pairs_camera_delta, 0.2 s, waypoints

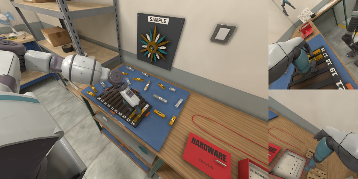R 606 206 217, 0 71 70, 63 -55 56, 119, tips 21 -14 152, 30 130 154, 6 130 155. L -2 145 665, 12 76 64, -81 -29 51, 7, tips 24 -39 134, 27 -77 136, 9 -55 80. Base. Head 39 44. Camera 619, 0 -71 -70

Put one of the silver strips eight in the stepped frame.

R: position x=+0 y=+0 z=+0 | L: position x=-20 y=-28 z=+0 rotation rx=+0.0 ry=-5.4 rz=-5.2 grip=+1 thumb thumb_x=+0 thumb_y=+1 thumb_z=+0 index index_x=-1 index_y=-1 index_z=+0 middle middle_x=+0 middle_y=+0 middle_z=+6 | base forward=+0 left=+0 turn_left=+0.0
